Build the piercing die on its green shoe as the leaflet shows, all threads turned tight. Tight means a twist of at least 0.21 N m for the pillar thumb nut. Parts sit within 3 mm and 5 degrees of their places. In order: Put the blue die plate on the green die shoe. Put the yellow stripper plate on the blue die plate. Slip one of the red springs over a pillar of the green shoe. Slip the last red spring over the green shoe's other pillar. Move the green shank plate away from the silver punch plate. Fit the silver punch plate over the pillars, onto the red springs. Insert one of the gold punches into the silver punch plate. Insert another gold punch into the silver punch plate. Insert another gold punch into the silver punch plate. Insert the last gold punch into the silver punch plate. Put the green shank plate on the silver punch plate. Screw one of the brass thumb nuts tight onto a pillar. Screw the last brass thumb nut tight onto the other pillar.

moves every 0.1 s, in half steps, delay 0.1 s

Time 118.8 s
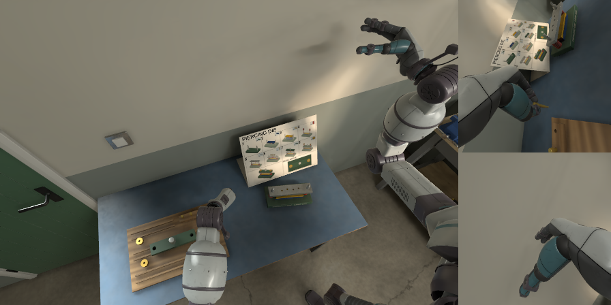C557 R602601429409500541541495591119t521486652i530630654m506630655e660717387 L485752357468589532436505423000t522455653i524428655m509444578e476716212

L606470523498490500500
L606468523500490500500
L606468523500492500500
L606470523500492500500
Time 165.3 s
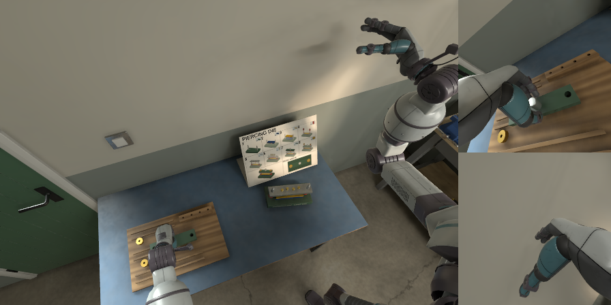C557 R602601429409500541541495591119t521486652i530630654m506630655e660717387 L425771315500600499547499412034t522469653i534415654m509415654e475711186

Lt500497500i500504500m500505500
Lt500497500i500504500m500505500
Lt500496500i500504500m500505500
Li500504500m500505500
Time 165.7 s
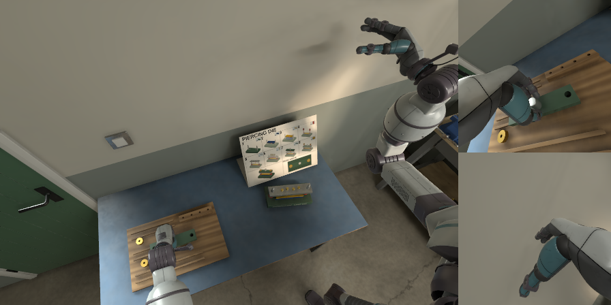C557 R602601429409500541541495591119t521486652i530630654m506630655e660717387 L425771315500600499547499412025t522466653i534419654m509421654e475711186

Lt499496500i500505500m500505500
Lt499496500i500505500m500500499
Lt500496500i500499500m500499500
Lt501495499i499503499m500504499
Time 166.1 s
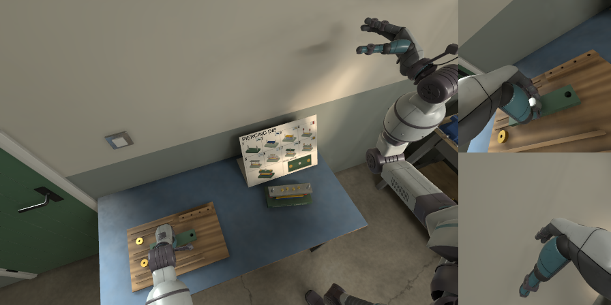C557 R602601429409500541541495591119t521486652i530630654m506630655e660717387 L425771315500600499547499412018t521462653i534423655m509423654e475711186

Lt502483494i498509497m499511496
Lt503476491i498514495m499515494
hold
Lt502477492
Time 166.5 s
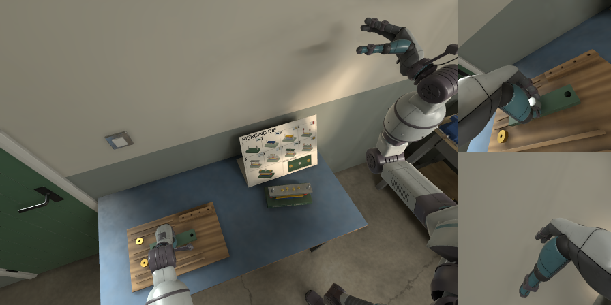C557 R602601429409500541541495591119t521486652i530630654m506630655e660717387 L425771315501600499547499412014t522460653i534424654m509425654e475711186

Li498512496
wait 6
L500496500
L500494500
L500488500t502476492i498513496m499513495
L500482500t503472490i498515495m499515494
L500474500t503469487i497517494m499516492
L500464500t503467487i497518494m499517492
L500452500i496518493
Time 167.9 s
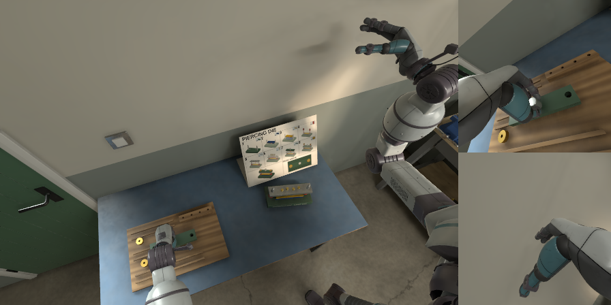C557 R601601429409500541541495591119t521486652i530630654m506630654e660717388 L425770315501600498547498412013t522459653i534424655m508426654e475710185

L502444500m500516492
L506430501
L512426503
L519430507
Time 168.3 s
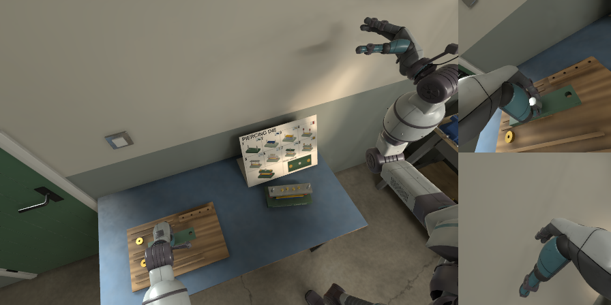C557 R601601429409500541541495591119t521486652i530630654m506630655e660717388 L425760316500600499547499412013t522459653i534424655m508427654e474707185

L527444508
L539452516500502500500
L549458520500504500500
L566468526e496498509
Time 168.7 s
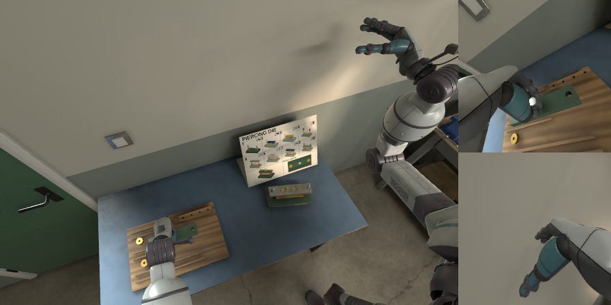C557 R601601429409500541541495591119t521486652i530630654m506630655e660717388 L431751318500600499546499411013t522459653i534424655m508427654e473705186

L579474531500504500500e497502512
L594480537500506500500e500506518
L601478543500506500500e500508527
L607480544500506498500e501512531
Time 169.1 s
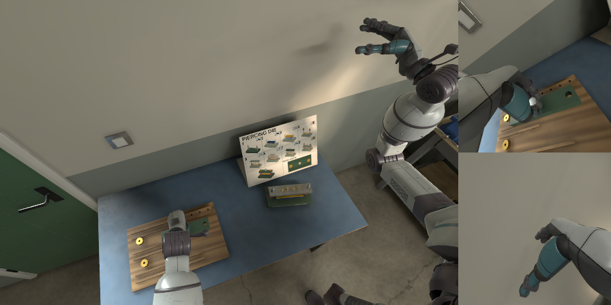C557 R601601429409500541541495591119t521486652i530630654m506630655e660717388 L447748325500600499543499410013t522459653i534424655m508427654e473707189

L607484544500506498500e501516537
L605480544500506500500e501514539
L605480542500506500500e501514546
L607482542e502516550
